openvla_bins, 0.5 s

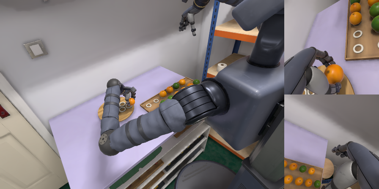R 246 -346 803, 11 78 62, -38 -54 75, 96, tips 15 -12 123, 21 106 124, 4 106 125, -13 107 122, -28 104 102. L -73 43 958, 11 78 62, -37 61 -70, 42, tips 15 -18 124, 24 -75 125, 6 -75 125, -10 -41 58, -21 -41 52. Base. Camera 706, -11 -78 -62

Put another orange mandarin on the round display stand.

128 128 128 128 128 128 255 128 128 128 128 128 128 128 128 128 128 128 128 128 128 128 57 149 121 122 85 94 73 128 128 128 128 127 128 128 128 128 127 127 127 128 127 127 128 128 128
